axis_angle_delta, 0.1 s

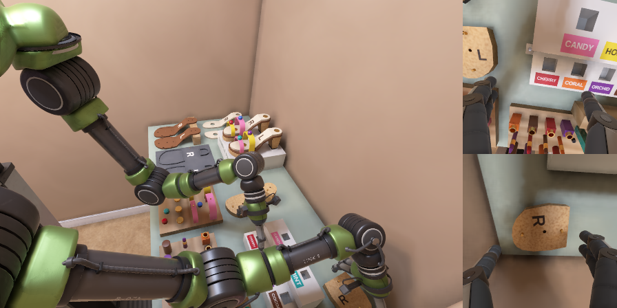R 749 -295 869, 17 2 -99, -14 99 0, 122, tips 0 -70 145, 12 68 147, -12 69 147. L 516 -59 904, 0 0 -100, 7 -100 0, 126, tips 0 75 145, 12 -74 147, -12 -74 147. Base. Camera 315 -394 1539, 25 72 -64, 96 -29 5

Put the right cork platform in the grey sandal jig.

right position: 0.0 0.0 0.0; gripper: 12.4; thumb: 0.0 -0.1 0.0; index: 0.0 0.1 0.0; middle: 0.0 0.1 0.0
left position: 0.0 0.0 0.0; rotation: 0.99 0.15 0.01 0.1
base: 0.0 0.0 0.0
